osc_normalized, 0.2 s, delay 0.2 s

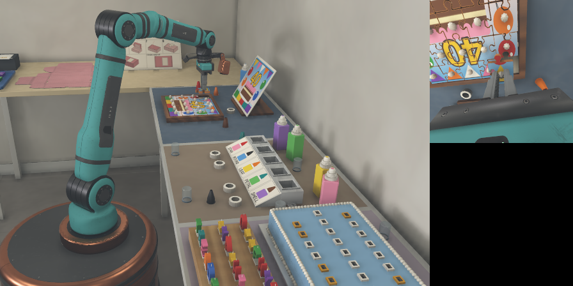R 644 424 83, 0 -1 -100, 6 100 -1, 12. Base. Camera -8 -1494 710, 32 85 -41, 94 -34 2

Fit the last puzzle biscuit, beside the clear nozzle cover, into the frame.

[-0.001, 0.001, -0.044, 0.000, 0.000, 0.000, 0.81, 0.000, 0.000, 0.000]
